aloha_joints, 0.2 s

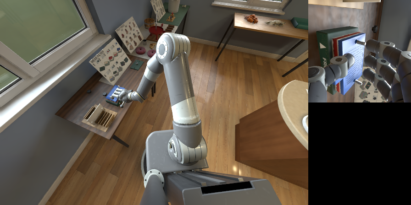R joints -5 47 26 125 -21 -46 0, 525 418 876, 39 77 -51, 23 46 86, 16, tips 0 -21 176, 30 19 178, 0 19 178, -30 18 178. Torso joints 752. Base. Camera 7 150 1605, 51 -5 -86, -9 -100 0
[-0.095, 0.822, 0.462, 2.183, -0.369, -0.796, 0.002, 0.11, 0.000, -0.021, 0.176, 0.030, 0.019, 0.178, 0.000, 0.019, 0.178, -0.030, 0.018, 0.178, 0.752, 0.000, 0.000, 0.000]

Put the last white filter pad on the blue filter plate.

[-0.231, 0.709, 0.448, 2.139, -0.321, -0.498, -0.024, 0.11, 0.000, -0.021, 0.176, 0.030, 0.019, 0.178, 0.000, 0.018, 0.178, -0.030, 0.018, 0.178, 0.752, 0.000, 0.000, 0.000]
